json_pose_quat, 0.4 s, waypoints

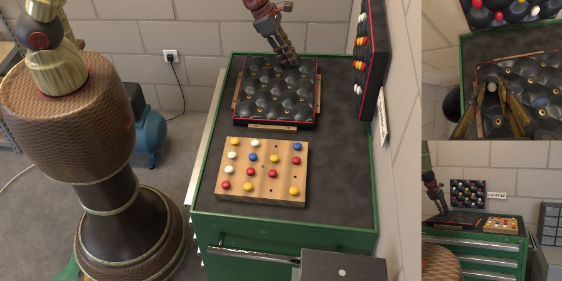R 731 217 40, 49 -7 -87, -15 -99 0, 32. Camera 770 -910 899, -20 64 -74, 98 18 -11
{"arm": {"position": [0.731, 0.217, 0.040], "rotation": [0.018, 0.964, -0.071, 0.256], "gripper": 0.032}}

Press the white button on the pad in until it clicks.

{"arm": {"position": [0.731, 0.217, 0.048], "gripper": 0.030}}
